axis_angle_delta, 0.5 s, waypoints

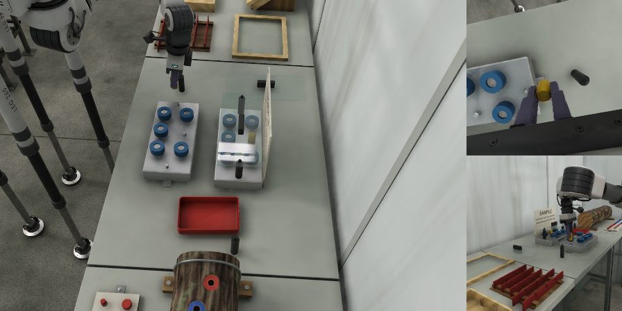R 519 119 105, -13 -3 -99, -32 95 1, 20. Base. Camera 988 -749 968, -18 60 -78, 94 34 4

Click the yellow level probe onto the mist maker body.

position: 7.2 -10.5 0.0; rotation: -0.73 -0.68 0.09 0.4; gripper: 0.0
base: 0.0 0.0 0.0
